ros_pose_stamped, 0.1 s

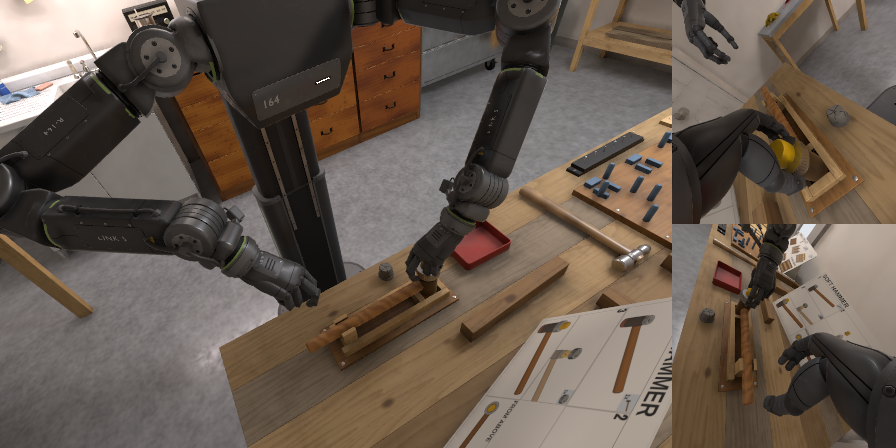R 383 -210 201, 0 0 -100, 70 71 0, 44, tips 13 11 104, 20 67 105, 5 68 105, -8 34 56, -18 33 50. L 427 59 100, 0 1 -100, 12 99 1, 52, tips 13 -7 104, 20 -72 105, 5 -71 105, -9 -33 56, -19 -34 49. Base. Camera 738 -272 688, -65 31 -70, 55 82 -15
right_pose: {position: {x: 0.3828, y: -0.2102, z: 0.2007}, orientation: {x: -0.380, y: -0.925, z: -0.001, w: 0.001}}
right_gripper: {position: 0.0444}
right_thumb: {thumb_x: 0.0126, thumb_y: 0.0107, thumb_z: 0.1043}
right_index: {index_x: 0.0198, index_y: 0.0673, index_z: 0.1050}
right_middle: {middle_x: 0.0048, middle_y: 0.0680, middle_z: 0.1052}
right_ring: {ring_x: -0.0081, ring_y: 0.0338, ring_z: 0.0557}
right_little: {little_x: -0.0176, little_y: 0.0332, little_z: 0.0497}
left_pose: {position: {x: 0.4273, y: 0.0593, z: 0.0999}, orientation: {x: 0.062, y: 0.998, z: 0.007, w: 0.001}}
left_gripper: {position: 0.0520}
left_thumb: {thumb_x: 0.0126, thumb_y: -0.0069, thumb_z: 0.1042}
left_index: {index_x: 0.0205, index_y: -0.0716, index_z: 0.1055}
left_middle: {middle_x: 0.0048, middle_y: -0.0714, middle_z: 0.1049}
left_ring: {ring_x: -0.0086, ring_y: -0.0334, ring_z: 0.0556}
left_little: {little_x: -0.0186, little_y: -0.0336, little_z: 0.0492}
base: {forward: 0.0000, left: 0.0000, turn_left: 0.000}

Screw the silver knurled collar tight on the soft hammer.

right_pose: {position: {x: 0.3830, y: -0.2106, z: 0.2006}, orientation: {x: -0.380, y: -0.925, z: 0.000, w: 0.001}}
right_gripper: {position: 0.0443}
right_thumb: {thumb_x: 0.0127, thumb_y: 0.0103, thumb_z: 0.1042}
right_index: {index_x: 0.0199, index_y: 0.0669, index_z: 0.1049}
right_middle: {middle_x: 0.0047, middle_y: 0.0674, middle_z: 0.1051}
right_ring: {ring_x: -0.0082, ring_y: 0.0338, ring_z: 0.0558}
right_little: {little_x: -0.0182, little_y: 0.0332, little_z: 0.0490}
left_pose: {position: {x: 0.4270, y: 0.0585, z: 0.1014}, orientation: {x: -0.121, y: 0.993, z: -0.001, w: -0.002}}
left_gripper: {position: 0.0518}
left_thumb: {thumb_x: 0.0125, thumb_y: -0.0067, thumb_z: 0.1042}
left_middle: {middle_x: 0.0048, middle_y: -0.0713, middle_z: 0.1049}
left_ring: {ring_x: -0.0087, ring_y: -0.0333, ring_z: 0.0556}
left_little: {little_x: -0.0184, little_y: -0.0337, little_z: 0.0489}
base: {forward: -0.0001, left: 0.0002, turn_left: 0.000}
